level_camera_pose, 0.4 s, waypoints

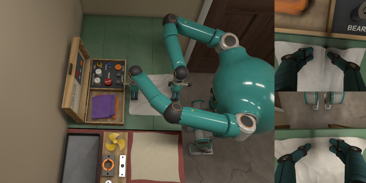R 265 1349 646, -1 100 -2, 2 -2 -100, 48, tips 0 -33 145, 12 32 147, -12 32 146. L 34 1349 645, -1 100 -2, -2 2 100, 37, tips 0 27 145, 12 -26 146, -12 -26 147. Base. Camera 2126, 4 90 44, 100 -4 0
R566837411499600498502498400048t500500500i500500500m500500500 L509837411499600498498502600037t500500500i500500500m500500500 B500500500

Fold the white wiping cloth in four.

R566838411499600498502498400049i500500499 L509838411500600498499502600000t500477494i500518495m500519495
